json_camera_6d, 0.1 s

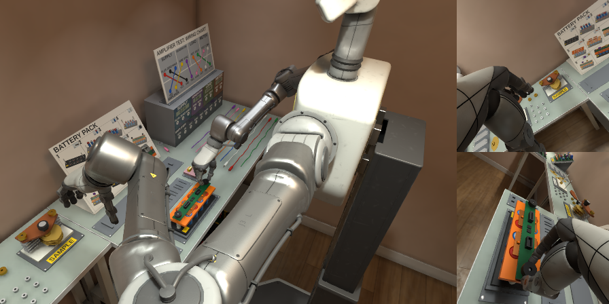R -92 114 1324, -4 78 62, -70 42 -57, 11, tips 15 31 134, 17 68 135, 7 49 67, -11 47 60. L -306 126 766, -6 78 62, 89 33 -33, 104, tips 9 10 133, 25 -112 135, 7 -113 135, -11 -113 131. Base. Camera 1013, 5 -78 -62
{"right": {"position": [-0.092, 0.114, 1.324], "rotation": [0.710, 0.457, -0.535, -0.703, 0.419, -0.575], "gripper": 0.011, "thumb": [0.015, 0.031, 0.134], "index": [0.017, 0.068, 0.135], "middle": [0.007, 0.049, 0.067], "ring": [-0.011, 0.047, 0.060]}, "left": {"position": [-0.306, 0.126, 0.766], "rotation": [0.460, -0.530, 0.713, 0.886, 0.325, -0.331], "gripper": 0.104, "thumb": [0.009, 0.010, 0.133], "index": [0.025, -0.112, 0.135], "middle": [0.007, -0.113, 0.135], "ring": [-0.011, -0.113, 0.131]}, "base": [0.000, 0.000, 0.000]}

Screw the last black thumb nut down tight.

{"right": {"position": [-0.091, 0.115, 1.323], "rotation": [0.305, 0.607, -0.734, -0.951, 0.152, -0.269], "gripper": 0.000, "thumb": [0.016, 0.049, 0.129], "index": [0.019, 0.051, 0.130], "middle": [0.007, 0.048, 0.068], "ring": [-0.011, 0.047, 0.060]}, "left": {"position": [-0.306, 0.126, 0.765], "rotation": [0.460, -0.530, 0.713, 0.886, 0.325, -0.330], "gripper": 0.104, "thumb": [0.009, 0.010, 0.133], "index": [0.025, -0.112, 0.135], "middle": [0.007, -0.113, 0.135], "ring": [-0.011, -0.113, 0.131]}, "base": [0.000, 0.000, 0.000]}
